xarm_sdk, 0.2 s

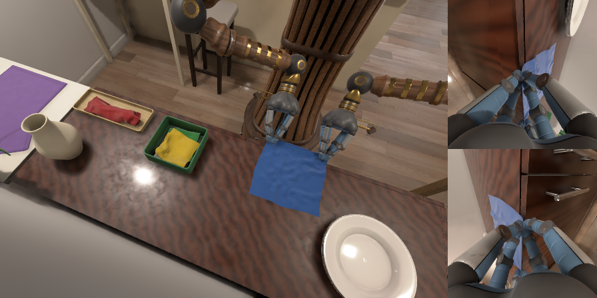R 556 -71 22, 78 4 -63, -48 68 -55, 0, tips 0 -9 182, 13 2 181, 2 9 183, -12 -1 184. L 556 137 21, 78 -6 -62, 49 67 55, 2, tips 0 11 182, 12 -1 185, 2 -11 184, -11 1 184. Base. Camera 1036 -112 745, -44 -15 -88, -35 93 2
right.set_servo_cartesian([555.8, -71.0, 21.5, -138.6, 33.5, -119.3])
right.set_gripper_position(0)
right.move_thumb(0.0, -9.1, 182.5)
right.move_index(13.4, 1.6, 181.1)
right.move_middle(1.6, 9.3, 183.5)
right.move_ring(-12.4, -1.4, 184.1)
left.set_servo_cartesian([556.1, 136.8, 21.3, 138.6, 33.9, 117.7])
left.set_gripper_position(10)
left.move_thumb(0.0, 11.0, 182.1)
left.move_index(12.0, -0.9, 184.5)
left.move_middle(1.8, -10.9, 184.1)
left.move_ring(-10.6, 1.3, 184.0)
base.move(0.0, 0.0, 0.0)

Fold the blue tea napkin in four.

right.set_servo_cartesian([551.3, -70.3, 32.5, -140.4, 32.9, -120.3])
right.move_thumb(0.0, 6.5, 173.7)
right.move_index(-4.7, 0.2, 171.2)
right.move_middle(-0.2, -11.5, 172.7)
right.move_ring(9.5, 0.2, 172.2)
left.set_servo_cartesian([550.7, 137.4, 32.2, 140.2, 32.9, 118.6])
left.set_gripper_position(0)
left.move_thumb(0.0, -4.4, 173.1)
left.move_index(-11.5, -0.4, 172.5)
left.move_middle(-0.2, 11.7, 172.3)
left.move_ring(12.1, 0.2, 172.1)
base.move(-0.1, 0.0, 0.0)
